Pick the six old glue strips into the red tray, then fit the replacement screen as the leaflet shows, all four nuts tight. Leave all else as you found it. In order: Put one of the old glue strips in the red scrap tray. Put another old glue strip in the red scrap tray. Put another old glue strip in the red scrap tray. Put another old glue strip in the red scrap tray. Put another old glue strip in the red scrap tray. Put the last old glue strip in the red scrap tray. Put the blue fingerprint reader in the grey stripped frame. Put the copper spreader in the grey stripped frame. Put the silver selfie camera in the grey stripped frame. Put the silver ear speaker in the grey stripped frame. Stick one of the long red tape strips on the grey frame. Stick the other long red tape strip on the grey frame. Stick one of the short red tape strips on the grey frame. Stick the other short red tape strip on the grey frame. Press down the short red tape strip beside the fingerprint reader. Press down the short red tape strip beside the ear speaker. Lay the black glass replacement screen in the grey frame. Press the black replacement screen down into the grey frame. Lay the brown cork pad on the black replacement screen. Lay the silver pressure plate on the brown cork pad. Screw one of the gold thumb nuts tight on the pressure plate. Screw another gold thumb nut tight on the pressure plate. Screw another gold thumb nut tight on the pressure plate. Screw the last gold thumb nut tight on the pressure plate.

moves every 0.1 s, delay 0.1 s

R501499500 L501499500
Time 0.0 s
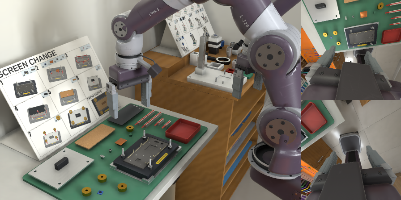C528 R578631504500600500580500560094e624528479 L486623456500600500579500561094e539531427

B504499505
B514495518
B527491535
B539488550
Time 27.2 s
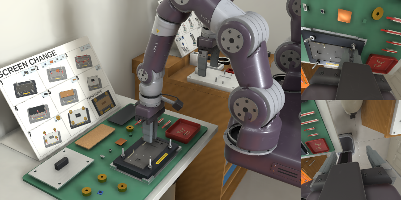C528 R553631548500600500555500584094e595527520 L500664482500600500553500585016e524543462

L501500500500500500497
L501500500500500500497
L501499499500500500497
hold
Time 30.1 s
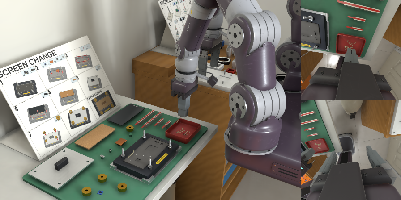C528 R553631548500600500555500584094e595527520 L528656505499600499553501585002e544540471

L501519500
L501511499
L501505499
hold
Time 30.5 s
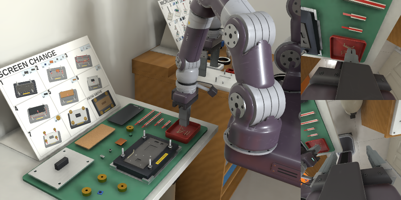C528 R553631548500600500555500584094e595527520 L529665506500600500553500585002e542545477

hold
hold
L500499499500500500514
hold
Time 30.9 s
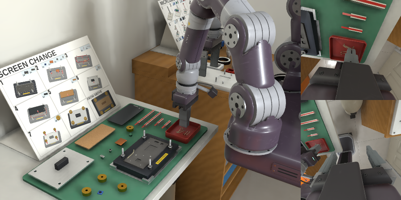C528 R553631548500600500555500584094e595527520 L529666506500600500553500585002e542545477

hold
hold
L501499499
L500493499
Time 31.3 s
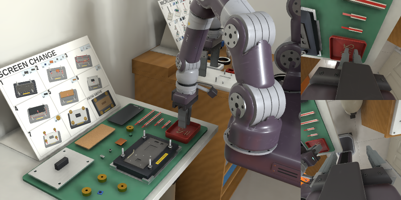C528 R553631548500600500555500584094e595527520 L529666506500600500553500585016e542545477

L498487497
L489486487
L479489476
L471493469
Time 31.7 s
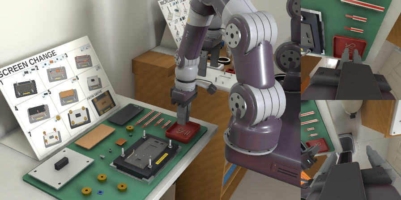C528 R553631548500600500555500584094e595527521 L527661504500600500553500585016e541542473

L467498464
L466500463
L465499464
L465499463
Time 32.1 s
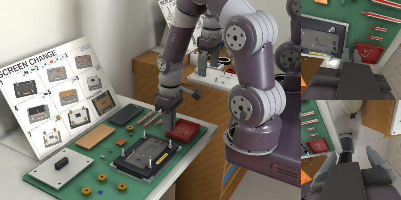C528 R553631548500600500555500584094e595527521 L513660489501600501553499585016e533540464

L466500463
L468500465
L470501468
L475503474
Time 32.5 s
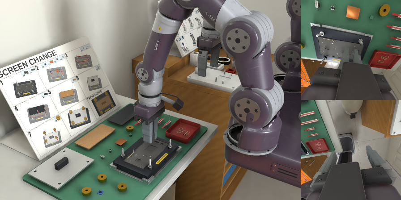C528 R553631548500600500555500584094e595527520 L498660474501600501553499585016e524540455

L482506480
L490508488
L496508495
L499504498
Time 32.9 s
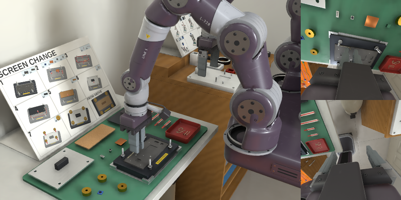C528 R553631548500600500555500584094e595527520 L489663465501600500553499585016e518543451

hold
hold
L501500500500500500497
hold
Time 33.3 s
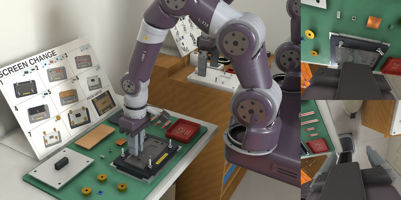C528 R553631548500600500555500584094e595527520 L489664465500600500553500585016e518544451

L501499499500500500497
hold
L501499500500500500497
hold
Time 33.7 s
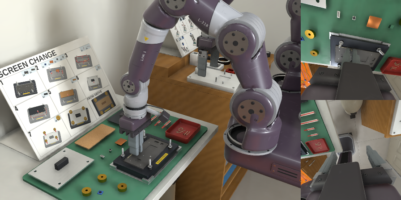C528 R553631548500600500555500584094e595527520 L489664465500600500553500585009e518544451

L500499500500500500497
hold
hold
hold
